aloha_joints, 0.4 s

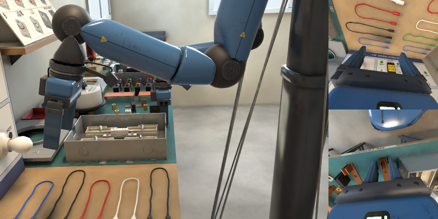R joints -9 -19 104 0 -85 8, 306 -181 27, 0 0 -100, -1 100 0, 31. L joints 11 10 106 0 -101 -11, 526 305 203, 24 5 -97, -1 100 5, 94. Torso joints 845. Base. Camera 303 926 475, 0 -94 -35, -100 1 -3
[0.198, 0.166, 1.845, -0.001, -1.762, -0.198, 1.00, -0.151, -0.335, 1.820, 0.000, -1.488, 0.145, 0.33, 0.845, 0.000, 0.000, 0.000]

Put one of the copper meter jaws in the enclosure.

[0.198, 0.166, 1.845, -0.001, -1.762, -0.198, 1.00, -0.150, -0.334, 1.818, 0.000, -1.487, 0.145, 0.00, 0.845, 0.000, 0.000, 0.000]
